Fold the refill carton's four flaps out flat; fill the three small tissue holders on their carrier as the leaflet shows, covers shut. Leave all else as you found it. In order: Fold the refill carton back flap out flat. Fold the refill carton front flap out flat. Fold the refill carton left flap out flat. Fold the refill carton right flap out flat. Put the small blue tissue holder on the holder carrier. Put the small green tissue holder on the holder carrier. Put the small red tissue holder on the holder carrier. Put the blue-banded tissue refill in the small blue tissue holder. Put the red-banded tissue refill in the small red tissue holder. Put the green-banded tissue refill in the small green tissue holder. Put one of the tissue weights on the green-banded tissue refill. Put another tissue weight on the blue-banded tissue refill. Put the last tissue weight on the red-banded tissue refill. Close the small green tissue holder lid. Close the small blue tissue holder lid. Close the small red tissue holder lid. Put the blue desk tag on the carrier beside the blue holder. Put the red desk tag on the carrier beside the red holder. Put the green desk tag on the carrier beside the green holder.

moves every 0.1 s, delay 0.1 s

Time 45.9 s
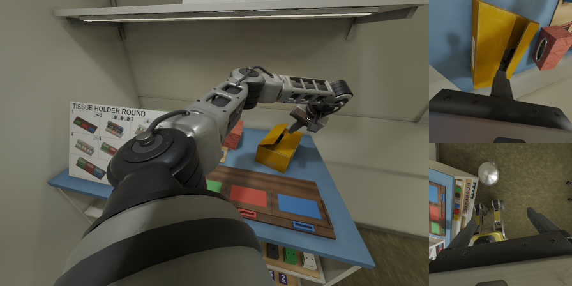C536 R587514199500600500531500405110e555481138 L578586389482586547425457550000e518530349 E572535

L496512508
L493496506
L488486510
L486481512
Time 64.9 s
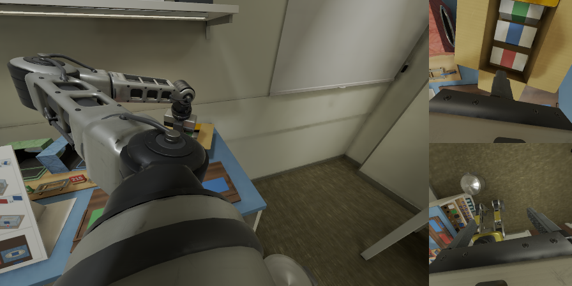C536 R587514199500600500531500405110e555481138 L463589387484596524598518494000e423520323 E572535

L505504560523504484500
L504503555522504485500
L503501535514503491500
hold
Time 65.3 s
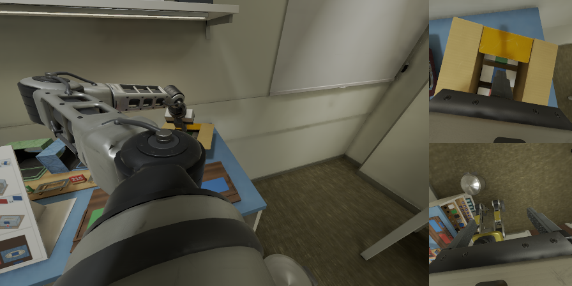C536 R587514199500600500531500405110e555481138 L465591409504586550600501492000e422527323 E572535

hold
L500500500
hold
L500502501
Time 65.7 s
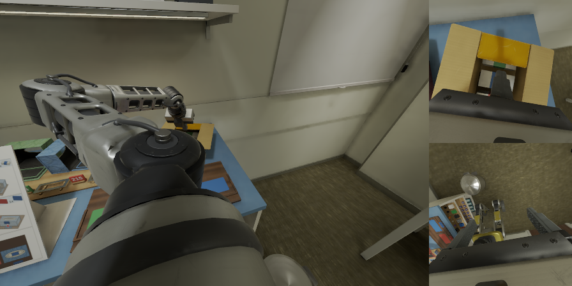C536 R587514199500600500531500405110e555481138 L465591409504586551600501491000e422527323 E572535

L501509504501500499500e502507504
L502517508e504509507
L502521511e508508512
L501520511e509507513
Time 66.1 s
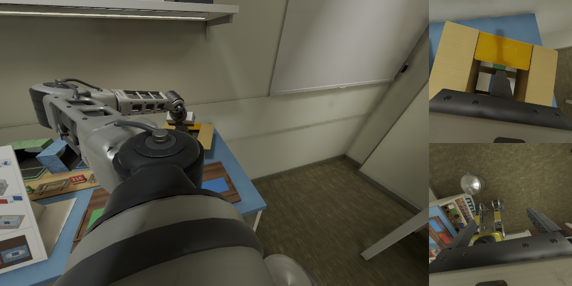C536 R587514199500600500531500405110e555481138 L466597412505585552600500491000e424529326 E572535

L501515509e507506510
L500507506
L500492506
L500478507
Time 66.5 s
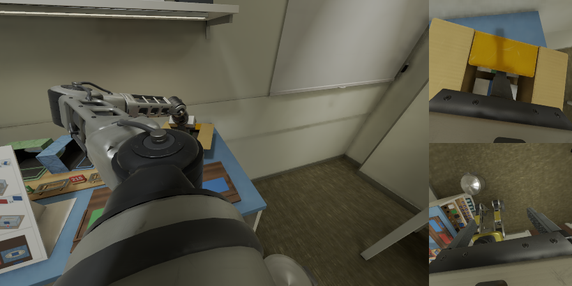C536 R587514199500600500531500405110e555481138 L466599416505585552600500491000e426531329 E572535

L501472509
L501472512
L501475517
L502479521e511501513
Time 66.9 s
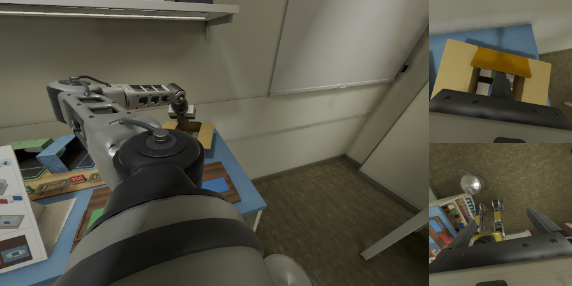C536 R587514199500600500531500405110e555481138 L466588421505585552600500491000e428529331 E572535

L503484525e514506516
L503489528
L502496529
L502502529500499500500
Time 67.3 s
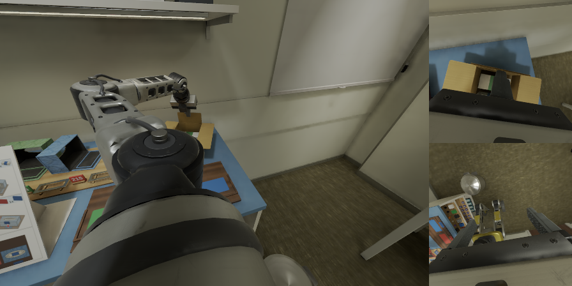C536 R587514199500600500531500405110e555481138 L467583433505586552600500491000e435531339 E572535

L502509528
L502515525
L502520521
L501524516
